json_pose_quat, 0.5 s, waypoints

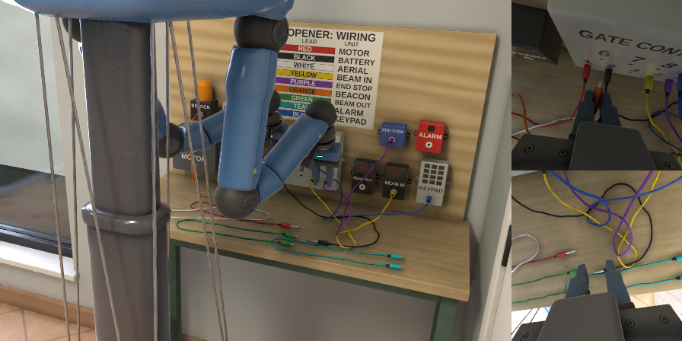R 370 -310 185, 39 0 -92, 0 -100 0, 27. L 552 -114 176, 47 -1 -88, -1 -100 0, 13. Base. Camera -986 -597 699, 89 32 -34, 35 -94 3
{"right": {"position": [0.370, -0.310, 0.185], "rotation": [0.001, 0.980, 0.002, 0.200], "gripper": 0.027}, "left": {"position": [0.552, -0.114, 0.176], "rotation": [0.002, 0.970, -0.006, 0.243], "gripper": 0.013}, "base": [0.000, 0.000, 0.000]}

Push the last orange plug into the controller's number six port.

{"right": {"position": [0.370, -0.309, 0.185]}, "left": {"position": [0.573, -0.114, 0.166], "rotation": [0.003, 0.970, -0.005, 0.243], "gripper": 0.000}}
